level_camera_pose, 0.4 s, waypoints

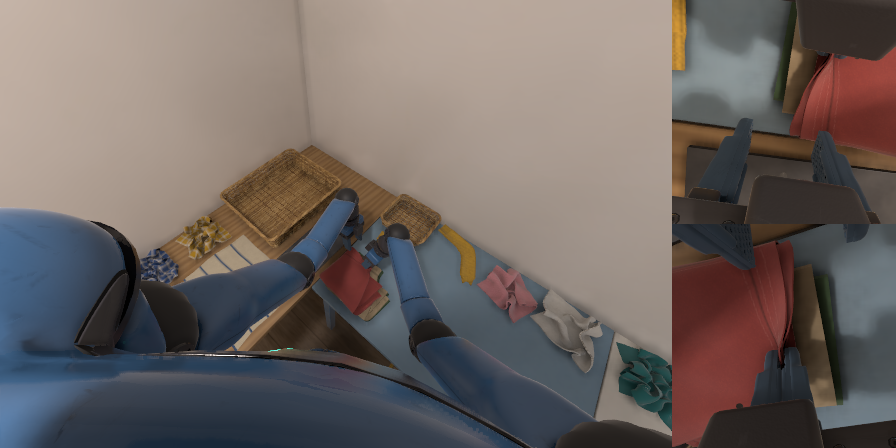R 117 854 387, -32 95 -1, 67 24 70, 4. L 68 831 472, 15 98 -16, -69 -2 -73, 53. Base. Camera 1690, 0 83 56, 100 0 0
R529714347468595499567524570004 L517708368515598484431498427053 B500500500

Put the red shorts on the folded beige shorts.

R529714347468595499567524570003 L509701368513598488434500425069
